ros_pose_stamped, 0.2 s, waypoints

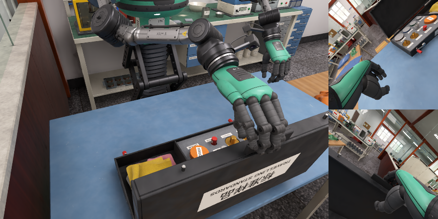R 771 -110 272, 44 -1 -90, 90 -1 44, 58, tips 15 10 124, 21 83 125, 4 83 125, -13 84 122, -28 86 109. L 450 295 144, 1 0 -100, -99 15 -1, 24, tips 15 -27 124, 21 -67 126, 4 -66 125, -13 -67 122, -28 -68 109. Base. Camera 953 -378 546, -72 33 -61, 41 91 1
right_pose: {position: {x: 0.7709, y: -0.1098, z: 0.2715}, orientation: {x: 0.693, y: 0.685, z: 0.155, w: 0.162}}
right_gripper: {position: 0.0581}
right_thumb: {thumb_x: 0.0150, thumb_y: 0.0103, thumb_z: 0.1243}
right_index: {index_x: 0.0208, index_y: 0.0834, index_z: 0.1252}
right_middle: {middle_x: 0.0040, middle_y: 0.0834, middle_z: 0.1252}
right_ring: {ring_x: -0.0129, ring_y: 0.0838, ring_z: 0.1218}
right_little: {little_x: -0.0278, little_y: 0.0863, little_z: 0.1089}
left_pose: {position: {x: 0.4497, y: 0.2949, z: 0.1442}, orientation: {x: -0.653, y: 0.758, z: -0.003, w: 0.002}}
left_gripper: {position: 0.0243}
left_thumb: {thumb_x: 0.0151, thumb_y: -0.0272, thumb_z: 0.1242}
left_index: {index_x: 0.0207, index_y: -0.0667, index_z: 0.1256}
left_middle: {middle_x: 0.0042, middle_y: -0.0663, middle_z: 0.1252}
left_ring: {ring_x: -0.0126, ring_y: -0.0672, ring_z: 0.1218}
left_little: {little_x: -0.0280, little_y: -0.0684, little_z: 0.1094}
base: {forward: 0.0000, left: 0.0000, turn_left: 0.000}

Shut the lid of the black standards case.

right_pose: {position: {x: 0.7655, y: -0.1096, z: 0.2750}, orientation: {x: 0.695, y: 0.686, z: 0.148, w: 0.156}}
right_gripper: {position: 0.0526}
right_thumb: {thumb_x: 0.0150, thumb_y: 0.0173, thumb_z: 0.1243}
right_index: {index_x: 0.0208, index_y: 0.0804, index_z: 0.1251}
right_middle: {middle_x: 0.0040, middle_y: 0.0824, middle_z: 0.1252}
right_ring: {ring_x: -0.0129, ring_y: 0.0828, ring_z: 0.1218}
right_little: {little_x: -0.0278, little_y: 0.0843, little_z: 0.1089}
left_pose: {position: {x: 0.4495, y: 0.2947, z: 0.1444}, orientation: {x: -0.653, y: 0.758, z: -0.003, w: 0.002}}
left_gripper: {position: 0.0244}
left_thumb: {thumb_x: 0.0154, thumb_y: -0.0274, thumb_z: 0.1242}
left_index: {index_x: 0.0205, index_y: -0.0661, index_z: 0.1249}
left_middle: {middle_x: 0.0042, middle_y: -0.0668, middle_z: 0.1252}
left_ring: {ring_x: -0.0126, ring_y: -0.0673, ring_z: 0.1217}
left_little: {little_x: -0.0279, little_y: -0.0686, little_z: 0.1094}
